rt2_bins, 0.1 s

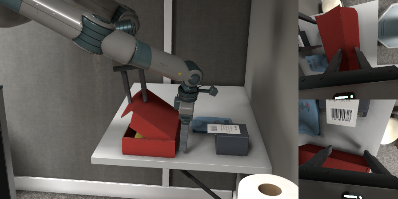R 726 -76 48, -5 23 -97, -3 -97 -23, 115. L 544 -6 161, 16 0 -99, -99 0 -16, 47. Base. Camera 768 -1348 634, -13 94 -33, 99 13 0

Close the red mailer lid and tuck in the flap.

0 127 128 128 128 128 128 27 128 128 128 128 128 128 162 128 128 128
